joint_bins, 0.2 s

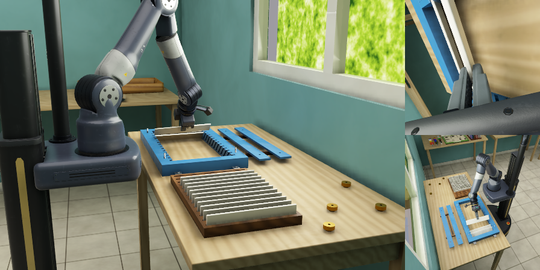R joints -27 46 107 90 37 -52, 396 327 58, 5 70 -71, 0 -71 -70, 5. Torso joints 524. Base. Camera 5 -1312 448, 27 93 -24, 96 -28 0

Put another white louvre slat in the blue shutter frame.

127 129 127 130 128 127 0 128 128 128 128
